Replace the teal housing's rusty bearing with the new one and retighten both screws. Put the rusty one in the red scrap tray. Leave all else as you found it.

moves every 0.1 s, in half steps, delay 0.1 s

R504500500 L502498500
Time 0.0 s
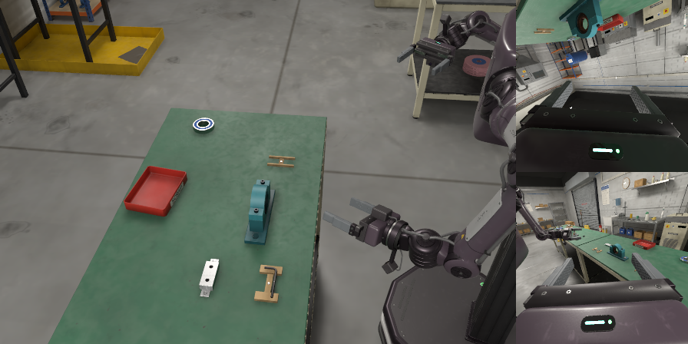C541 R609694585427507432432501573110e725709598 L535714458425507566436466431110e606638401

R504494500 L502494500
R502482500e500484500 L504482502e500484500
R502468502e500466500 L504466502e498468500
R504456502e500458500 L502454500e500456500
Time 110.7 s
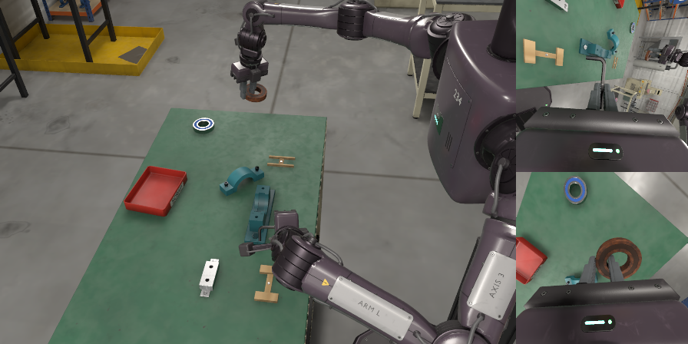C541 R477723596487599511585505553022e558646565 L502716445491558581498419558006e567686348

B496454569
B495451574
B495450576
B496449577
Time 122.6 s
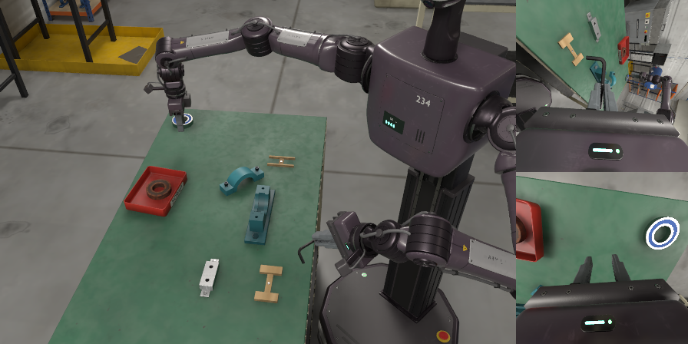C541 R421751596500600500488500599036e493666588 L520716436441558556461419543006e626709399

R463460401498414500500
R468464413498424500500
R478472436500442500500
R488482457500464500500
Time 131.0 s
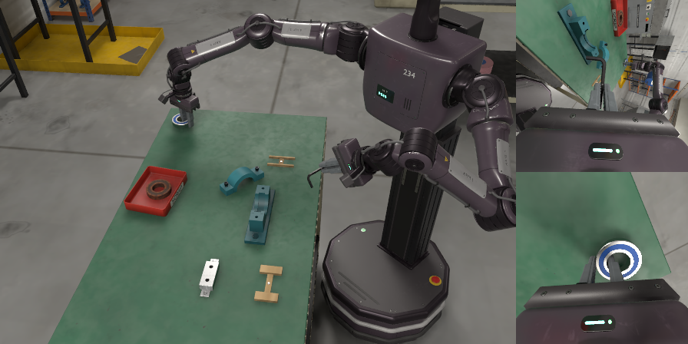C541 R421772632500600500423500564022e494682631 L531716497441558556461419543006e631718456

R500444480497508506500
R496438458491516511500
R490440433483526516500
R484450409476536520500
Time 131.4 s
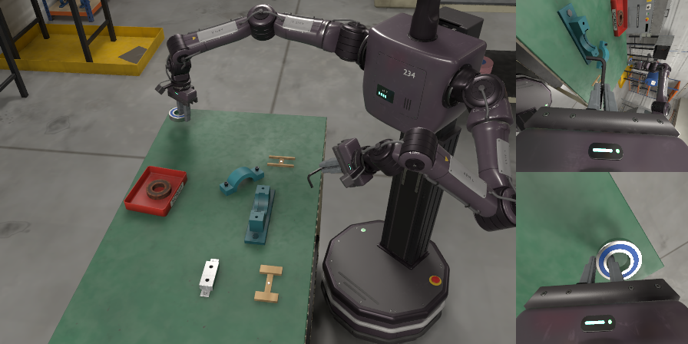C541 R420761625494600495430500571022e496677636 L531716497441558556461419543006e631718456

R478458390468542525500
R475468380462544526500
R475476376460544524500
R475478374456544520500
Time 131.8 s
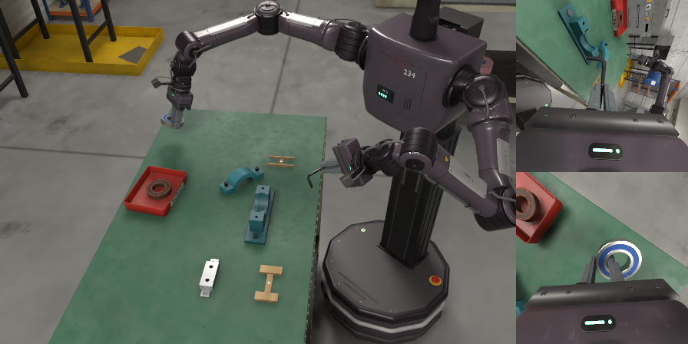C541 R414754600472593476455510589022e501678646 L531716497441558556461419543006e631718456

R477478376453542518500
R491476382451538516500
R510472393451536514500
R538472408453532512500
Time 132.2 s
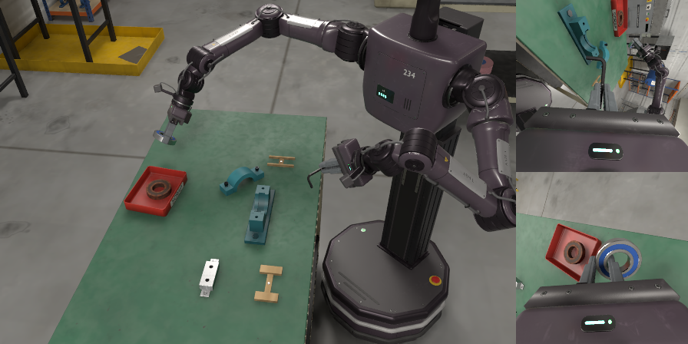C541 R410750573451576457481538590022e503681649 L531716497441558556461419543006e631718456

R565474418455526510500
R588476428455524508500
R601478435454520506500
R605478436454518504500
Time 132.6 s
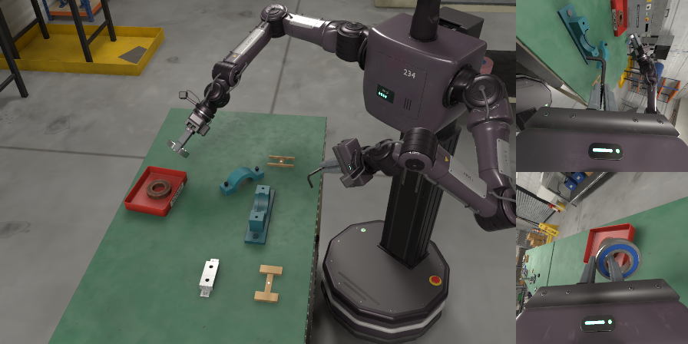C541 R425745556436555446495567574022e508684655 L531716497441558556461419543006e631718456

R605478436454516504500
R605478436454512504500
R605478436452510504500e471516466
R603476438452510504500e463526445
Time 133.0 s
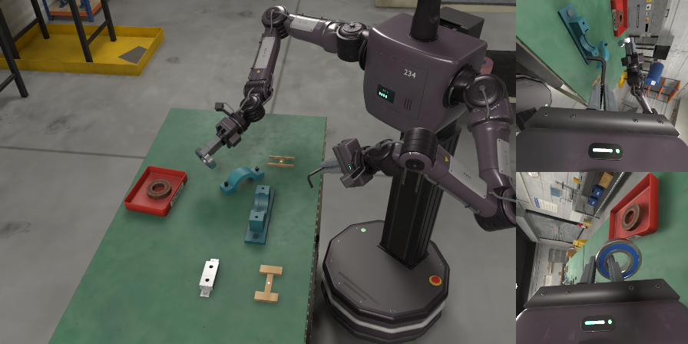C541 R448740542428532439500589546022e509687657 L531716497441558556461419543006e631718456

R599474441454508504500e460556431
R592478448456506502500
R582478454458504502500
R563482466468504503500
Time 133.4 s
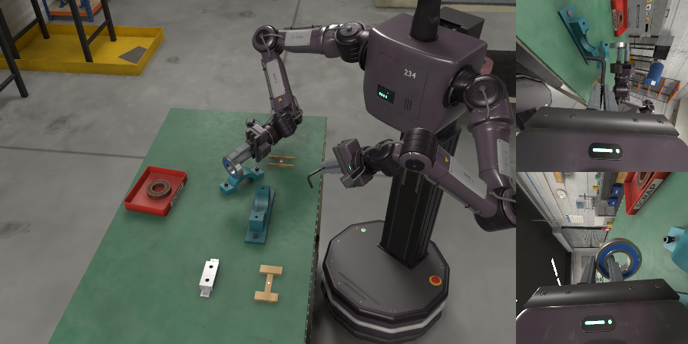C541 R469736529424510435501599514022e501698643 L531716497441558556461419543006e631718456

R540486480478504502500
R519488492
R508494499
hold
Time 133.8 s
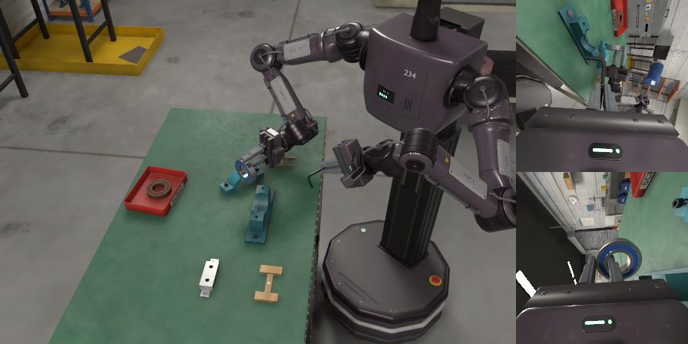C541 R477735525423501436501600501022e498708631 L531716496441558556461419543006e631718456

R502496500
R502496500498500500500
hold
R502494502 L502496502
R502486502e502492504 L502488502e498490500
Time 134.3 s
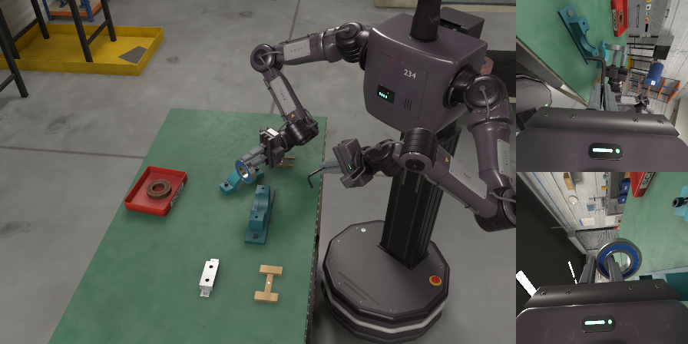C541 R477735525423501436501600501022e498708631 L531716497441558556461419543006e631718456

R502476502e502482502 L504478502e500478500
R504466502e500470498 L504468502e500468500
R504458500e498460498 L504460502e498460500
R502450500e498454500 L502452500e494454499
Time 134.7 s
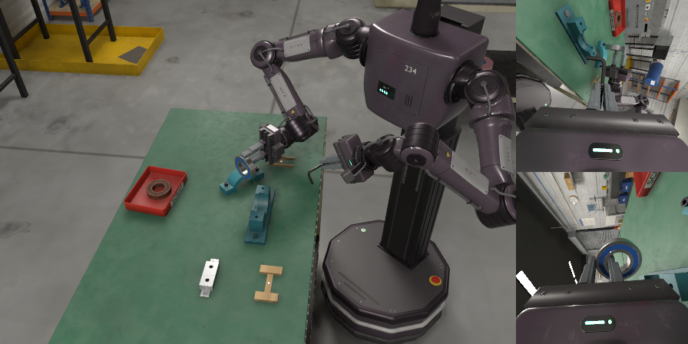C541 R477730525423501436501600501022e499704631 L531711497441558556461419543006e631714456

R502446502e498454502 L502446500e492452497
R502450502e500458502 L502452502e494458499
R502456502498500502500e500460500 L502458504e496460500
R502458502e500458498 L502460502e498460500
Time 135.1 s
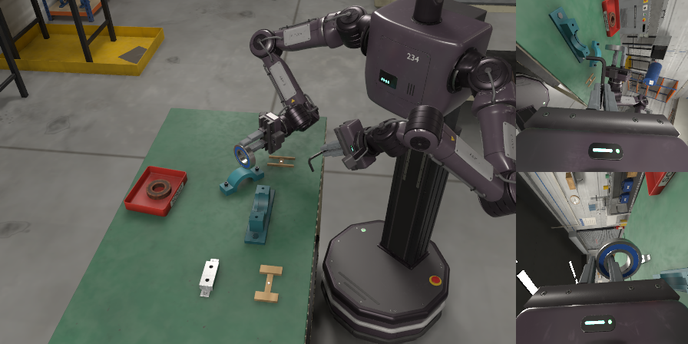C541 R477719525423501436501600501022e499694632 L531701496441558556461419543006e630704455

R502456502e498458498 L504458500e498458500
R504456500e498458498 L504458500e498458500
R504456500e500458498 L504456502e498458500
R502454502e500456500 L502456502e498458500
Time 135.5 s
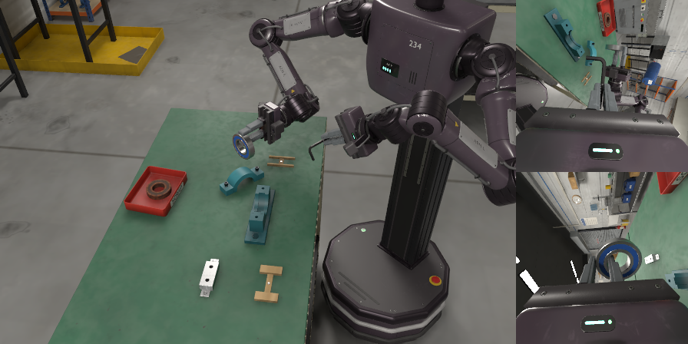C541 R477710525423500436500600500022e499685632 L531691496441558556461419543006e630695455

R502456502e498456500 L502458502e498458500
R504458502e498458498 L502458502e498458500
R504456502e500458498 L504456502e496458500
R504454500e500456500 L504456502e498458500
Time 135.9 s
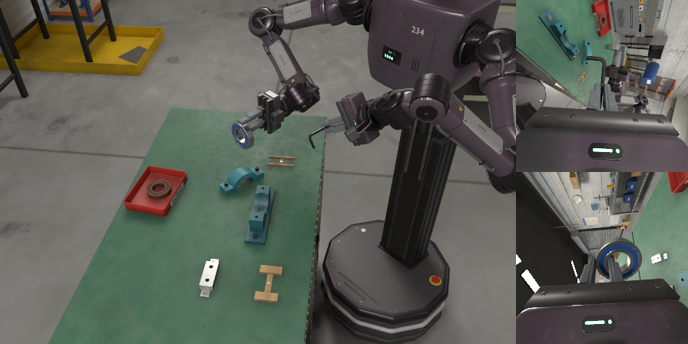C541 R477701525423500436500600500022e499675631 L531682497441558556461419543006e630685455

R502452500e498454500 L502456502e498456500
R502454502e498454498 L502456502e498456498
R504458502e498458498 L504458502e498458500
R504462502e500460498 L504462502e500460502
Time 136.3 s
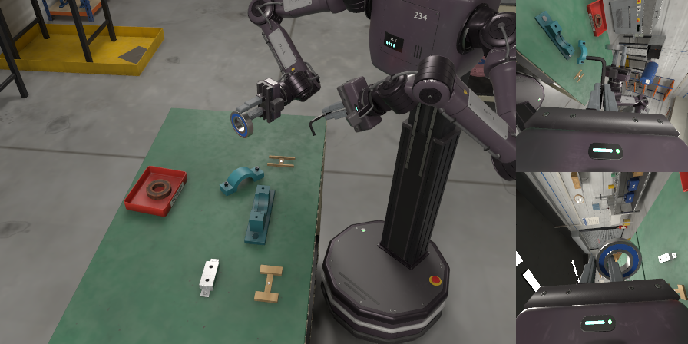C541 R477691525423500436500600500022e499666631 L531672497441558556461419543006e630675455

R502468502e500464496 L504472502e502466502
R504480500e500478496 L502482500e500478500
R504490500 L502492500
hold
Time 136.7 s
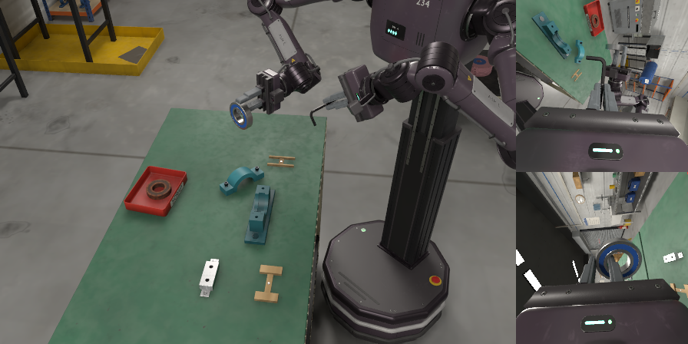C541 R477685525423500436500600500022e499659631 L531666497441558556461419543006e631668456

hold
hold
hold
B500502498
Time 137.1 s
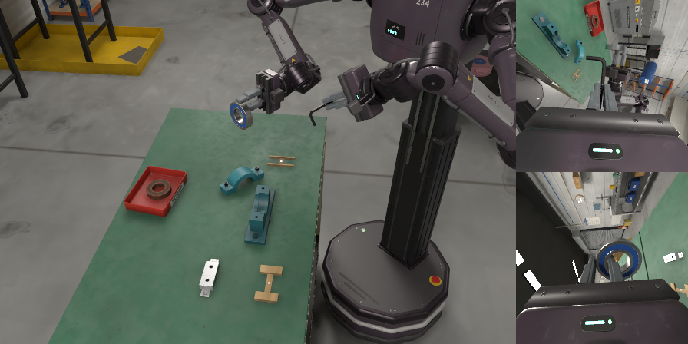C541 R476685525423500436500600500022e499659631 L531666496441558556461419543006e631668455

B502507494
B504513488
B506520482
B508526477
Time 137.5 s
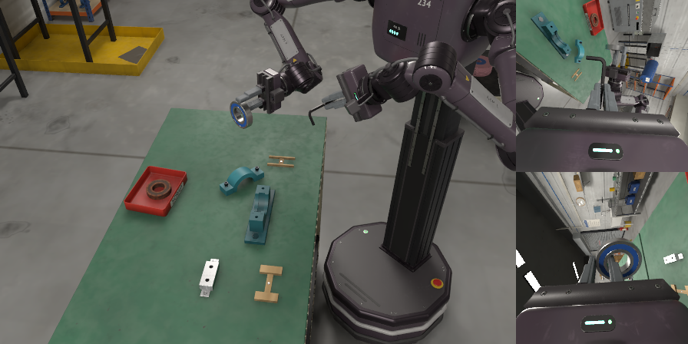C541 R477685526422500438500600500022e501659630 L530666496442558557462419544006e630668452

B510532471
R506496497 B512538466
B514543462
B515547458
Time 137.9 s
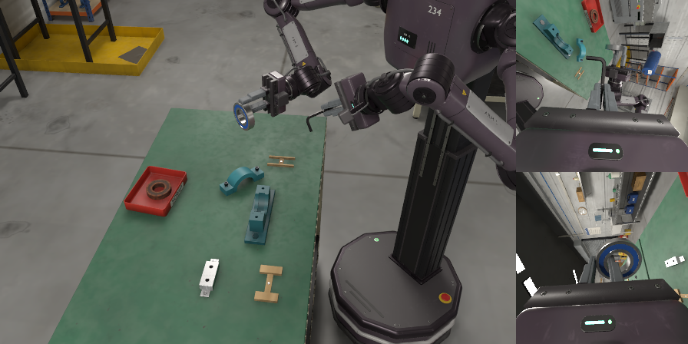C541 R479685524416500446500600500022e512659626 L529666489448558563466419547006e625668438

B517550454
L504498500 B518554450
B519557448
B520560446
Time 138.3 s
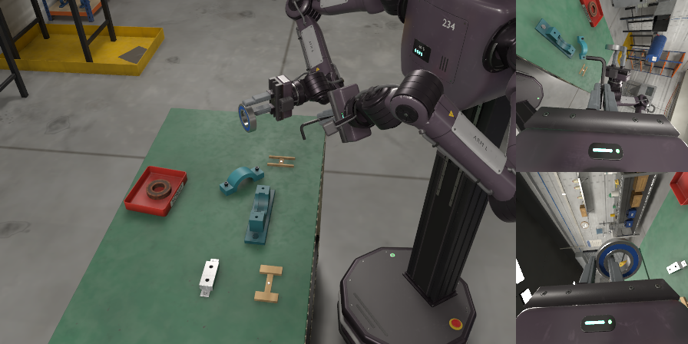C541 R481685522409500459500600500022e528659619 L525666480458558570474419552006e613668416

B521561444
B522562443
B522562443
B521562443
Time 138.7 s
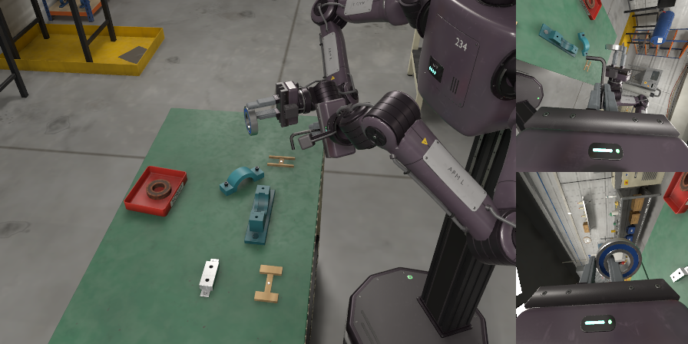C541 R483685518403500475500600500022e546659606 L519666469471558576483419556006e595668392

B520561444
B520560446
B520557448
B518554450
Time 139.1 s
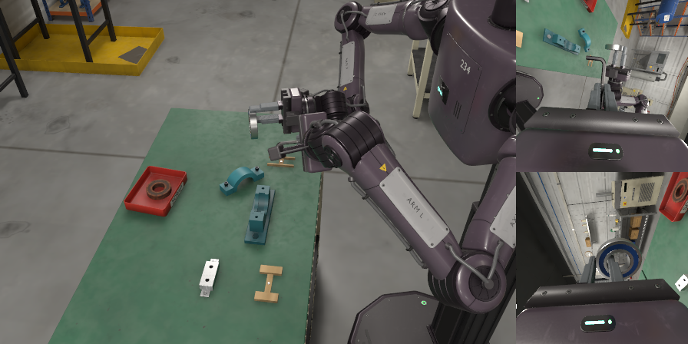C541 R484685514400500493500600500022e562659590 L512666460484558580493419558006e572668371

B517550454
B515547457
B514542462
B512537466
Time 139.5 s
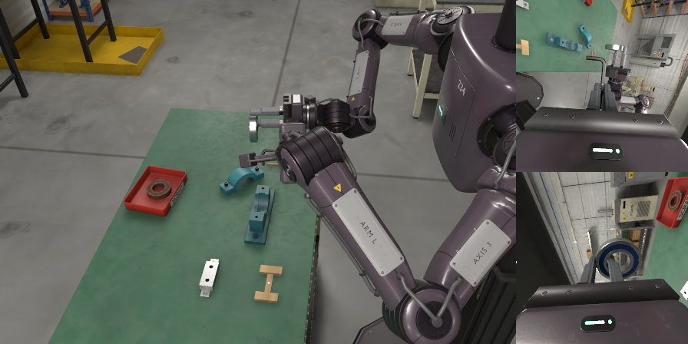C541 R485685512400500507500600500022e573659575 L504666454496558582501418558006e551668356

B510532471
B507526477
B506520482
B504513488
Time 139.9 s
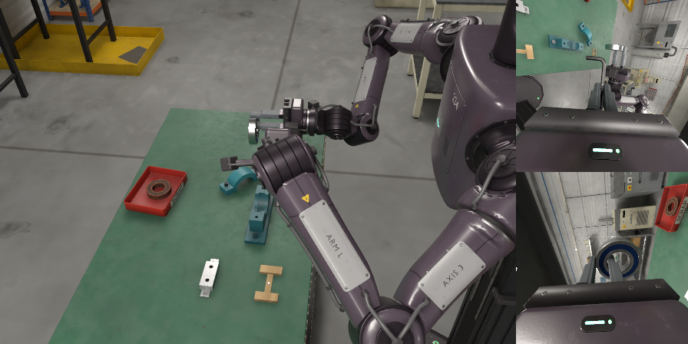C541 R485685509401500515500600500022e579659564 L499666450503558582506418558006e537668349

B502507494
hold
hold
hold
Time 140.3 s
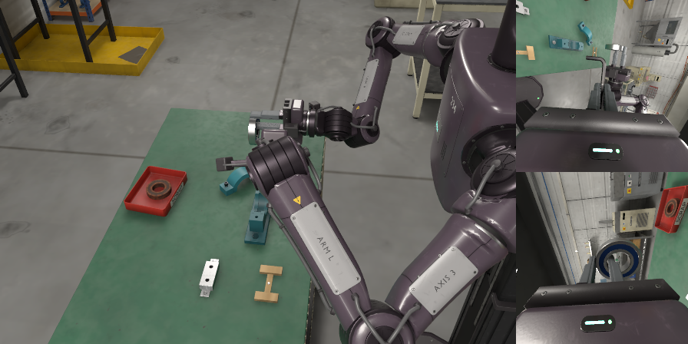C541 R485685510401500517500600500022e580659562 L499666450504558581507419557006e533668347

hold
hold
hold
R504514498e502512496
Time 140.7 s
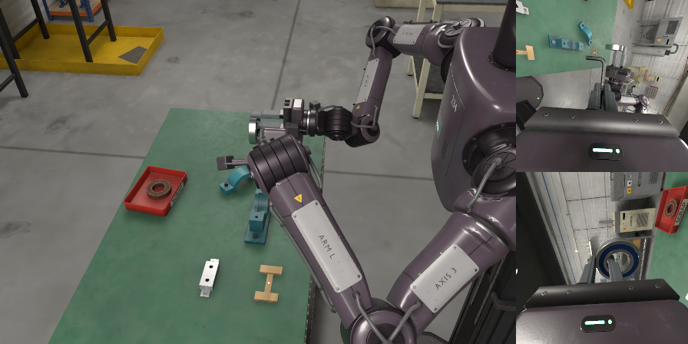C541 R485685510401500517500600500022e580659562 L499666450504558581507419558006e533668347

R504534500e507528491
R504560500e515548485
R504582500e522562476
R506602499e527572467
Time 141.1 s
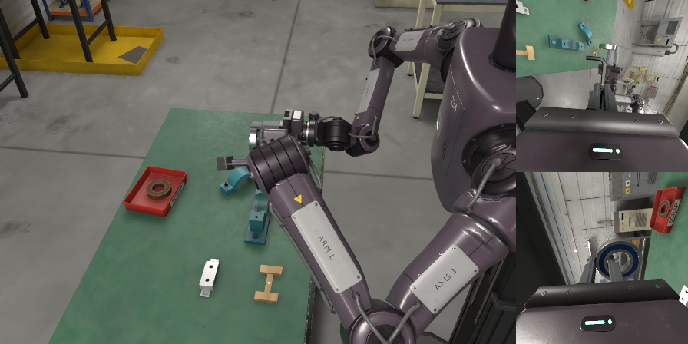C541 R485696510401500517500600500022e582665560 L499666450504558581507419558006e533668347

R506612497e532578459
R506616499e524572454
R506614499
R504602500
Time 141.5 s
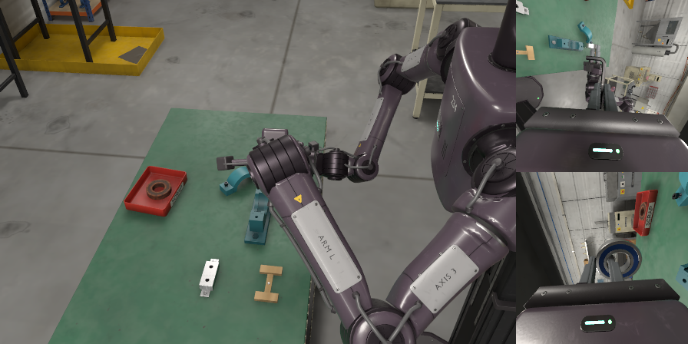C541 R486721510401500517500600500022e589681551 L499666450504558581507419558006e533668347

R504590500502502500500
R504570500
R504552498500500500500
R504534500
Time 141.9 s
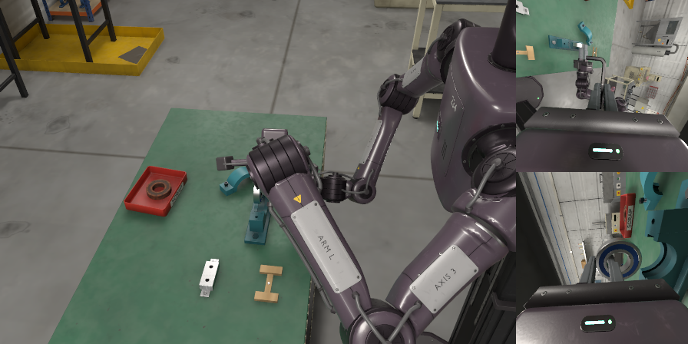C541 R486740510402500517500600501022e588691541 L499666450504558581507419558006e533668347

R504520500
R502508500
hold
hold
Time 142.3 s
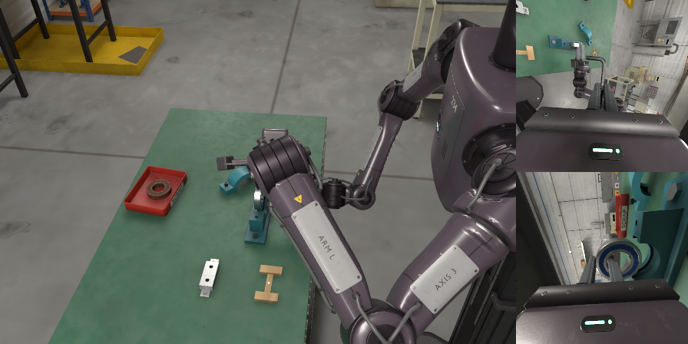C541 R486745510401500517500600500022e588693538 L499666450504558581507419558006e533668347

hold
hold
hold
R500496502
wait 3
R502500500
